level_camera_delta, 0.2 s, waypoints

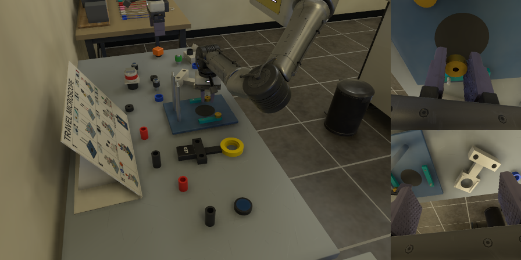R -148 398 1100, 0 100 0, -27 0 96, 94. L 42 615 945, 0 100 0, -100 0 4, 24. Base. Camera 694, 0 64 77, 100 1 0

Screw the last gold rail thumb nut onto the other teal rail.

R500500500 L501500543500469500496
